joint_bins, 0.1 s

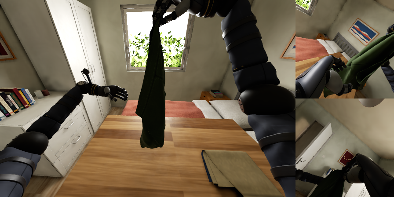R joints 106 12 -31 48 118 -80 -32, 541 -7 732, -1 75 -66, 0 66 75, 0, tips 16 40 126, 21 52 126, 8 52 126, -12 47 121, -28 49 109. L joints 74 38 -47 57 136 -86 12, 592 170 425, -60 -76 -24, -78 62 1, 52, tips 15 -14 124, 21 -81 126, 4 -80 125, -13 -81 121, -28 -83 109. Torso joints 728. Base. Head 3 29. Camera 142 5 667, 88 4 -48, 5 -100 0

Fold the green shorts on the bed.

129 127 128 125 129 126 126 0 128 128 128 128 128 128 128 128 128 128 128 128 128 128 128 131 122 128 118 128 121 123 138 128 128 128 128 128 128 128 128 128 128 128 128 128 128 128 128 128 128 128 128 128
